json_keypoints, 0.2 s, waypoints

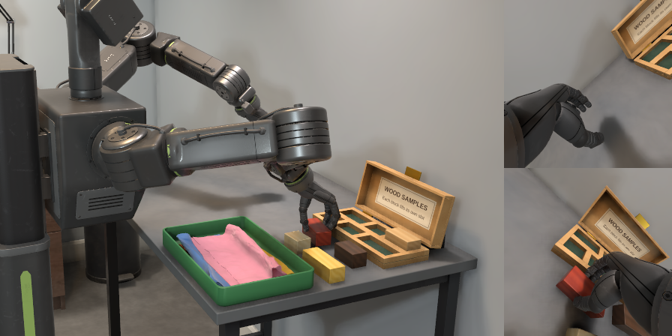R 512 -155 832, 0 0 -100, 99 -13 0, 31, tips 13 15 105, 18 60 105, 3 59 106, -11 58 102, -23 55 92. L 540 114 932, 0 0 -100, -100 5 0, 48, tips 12 -9 104, 18 -70 106, 3 -70 105, -11 -70 102, -23 -72 91. Base. Camera -332 -1399 1412, 46 84 -29, 88 -47 2
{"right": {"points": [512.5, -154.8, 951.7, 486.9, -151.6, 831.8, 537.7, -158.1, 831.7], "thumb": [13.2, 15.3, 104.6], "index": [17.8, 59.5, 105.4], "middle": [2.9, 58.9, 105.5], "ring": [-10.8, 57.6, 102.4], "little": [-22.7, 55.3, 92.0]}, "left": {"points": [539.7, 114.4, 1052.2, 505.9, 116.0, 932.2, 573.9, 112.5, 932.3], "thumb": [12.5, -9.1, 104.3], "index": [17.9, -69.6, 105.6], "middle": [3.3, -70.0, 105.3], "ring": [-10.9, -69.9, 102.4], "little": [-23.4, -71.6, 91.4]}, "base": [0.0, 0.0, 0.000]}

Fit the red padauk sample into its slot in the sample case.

{"right": {"points": [514.8, -154.4, 974.0, 496.6, -152.2, 854.1, 532.6, -156.8, 854.0], "thumb": [12.8, 31.9, 101.4], "index": [17.7, 51.1, 103.4], "middle": [3.2, 55.1, 104.5], "ring": [-10.5, 54.2, 101.9], "little": [-22.6, 55.3, 92.1]}, "left": {"points": [539.5, 114.6, 1052.3, 505.7, 116.2, 932.2, 573.8, 112.5, 932.4], "thumb": [12.6, -9.0, 104.3], "index": [17.9, -69.8, 105.6], "middle": [3.3, -70.1, 105.3], "ring": [-10.9, -69.2, 102.4], "little": [-23.3, -71.2, 91.4]}, "base": [-0.1, -0.1, 0.000]}
